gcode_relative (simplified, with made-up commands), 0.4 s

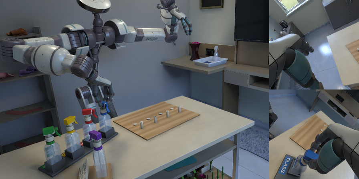R 608 -385 205, -2 -2 -100, -5 100 -2, 17, tips 21 37 153, 34 74 154, 9 75 154. L 544 365 469, 0 0 -100, -100 0 0, 119, tips 21 14 152, 30 -130 154, 6 -130 154. Base. Camera 1637 -1059 656, -72 63 -31, 68 73 -9

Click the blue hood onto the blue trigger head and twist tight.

T1 G91 G1 X0.2 Y-2.8 Z-0.6 A0.0 B-0.1 C-16.9 S2.4
